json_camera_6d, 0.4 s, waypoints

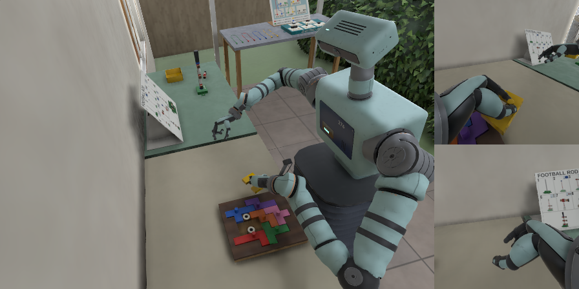R 14 -30 1154, -10 98 -16, -97 -6 22, 20, tips 13 17 105, 13 62 105, 5 36 63. L 155 129 1000, 8 2 100, 99 -6 -8, 2, tips 13 -30 104, 13 -52 106, 6 -37 56. Base. Camera 848, -10 -76 -64
{"right": {"position": [0.014, -0.030, 1.154], "rotation": [-0.206, -0.177, -0.962, -0.973, -0.062, 0.220], "gripper": 0.020, "thumb": [0.013, 0.017, 0.105], "index": [0.013, 0.062, 0.105], "middle": [0.005, 0.036, 0.063]}, "left": {"position": [0.155, 0.129, 1.000], "rotation": [-0.058, -0.998, 0.021, 0.995, -0.059, -0.081], "gripper": 0.002, "thumb": [0.013, -0.030, 0.104], "index": [0.013, -0.052, 0.106], "middle": [0.006, -0.037, 0.056]}, "base": [0.000, 0.000, 0.000]}

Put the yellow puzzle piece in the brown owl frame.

{"right": {"position": [0.014, -0.030, 1.154], "rotation": [-0.206, -0.175, -0.963, -0.973, -0.063, 0.220], "gripper": 0.020, "thumb": [0.013, 0.016, 0.104], "index": [0.013, 0.062, 0.105], "middle": [0.005, 0.036, 0.062]}, "left": {"position": [0.136, 0.170, 0.953], "rotation": [-0.366, -0.931, -0.006, 0.890, -0.352, 0.291], "gripper": 0.000, "thumb": [0.014, -0.038, 0.102], "index": [0.014, -0.043, 0.103], "middle": [0.006, -0.037, 0.054]}, "base": [0.000, 0.000, 0.000]}
